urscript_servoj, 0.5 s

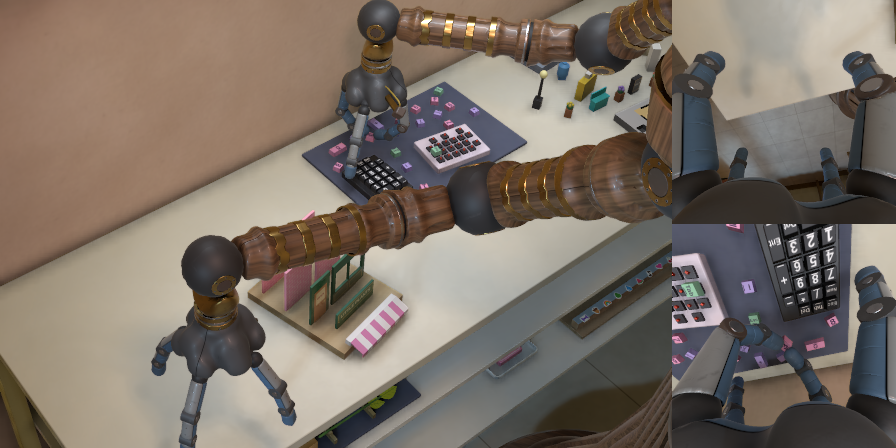R joints 57 37 -72 77 35 -90 10, 680 -395 58, 0 0 -100, 100 3 0, 9, tips 0 -14 163, 122 0 174, 0 14 163, -122 0 174. L joints -42 45 87 98 -45 -98 39, 631 358 157, 0 0 -100, 0 -100 0, 195, tips 0 110 179, 110 0 179, 0 -110 179, -110 0 179. Torso joints 531. Base. Camera 151 1156 1469, 25 -65 -72, -92 -39 3
servoj([0.9921, 0.6458, -1.2648, 1.3469, 0.6099, -1.5672, 0.1737]) # right
rq_move(243) # right
set_thumb([0.000, -0.014, 0.163]) # right
set_index([0.122, 0.000, 0.174]) # right
set_middle([0.000, 0.014, 0.163]) # right
set_ring([-0.122, 0.000, 0.174]) # right
servoj([-0.7415, 0.7862, 1.5154, 1.7107, -0.7928, -1.7062, 0.6809]) # left
rq_move(0) # left
set_thumb([0.000, 0.110, 0.179]) # left
set_index([0.110, 0.000, 0.179]) # left
set_middle([0.000, -0.110, 0.179]) # left
set_ring([-0.110, 0.000, 0.179]) # left
set_torso([0.531])
set_base([0.000, 0.000, 0.0000])

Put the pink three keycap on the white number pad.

servoj([1.1423, 0.4678, -1.1589, 1.4872, 0.4256, -1.6751, 0.7524]) # right
rq_move(255) # right
set_thumb([0.000, -0.011, 0.161]) # right
set_index([0.122, 0.000, 0.175]) # right
set_middle([0.000, 0.008, 0.159]) # right
set_ring([-0.121, 0.000, 0.175]) # right
servoj([-0.7408, 0.7858, 1.5156, 1.7083, -0.7925, -1.7047, 0.6817]) # left
set_base([0.000, 0.000, 0.0003])
